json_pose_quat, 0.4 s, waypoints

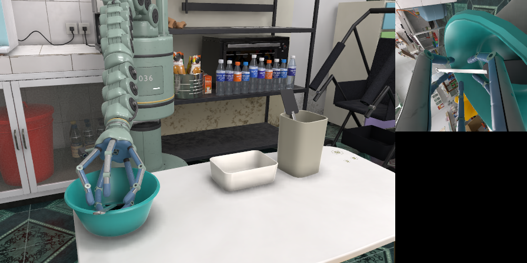R 836 -273 606, 85 -26 -46, 14 95 -28, 61, tips 0 -37 192, 34 -11 191, 22 30 191, -21 29 192, -39 -13 192. Camera 1454 -336 972, -87 37 -33, 39 92 1
{"arm": {"position": [0.836, -0.273, 0.606], "rotation": [0.496, -0.010, 0.854, -0.156], "gripper": 0.061, "thumb": [0.000, -0.037, 0.192], "index": [0.034, -0.011, 0.191], "middle": [0.022, 0.030, 0.191], "ring": [-0.021, 0.029, 0.192], "little": [-0.039, -0.013, 0.192]}}

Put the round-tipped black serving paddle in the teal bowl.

{"arm": {"rotation": [0.500, -0.008, 0.852, -0.155], "gripper": 0.079, "thumb": [0.000, -0.045, 0.192], "index": [0.044, -0.015, 0.191], "middle": [0.027, 0.037, 0.191], "ring": [-0.027, 0.037, 0.191], "little": [-0.044, -0.014, 0.191]}}
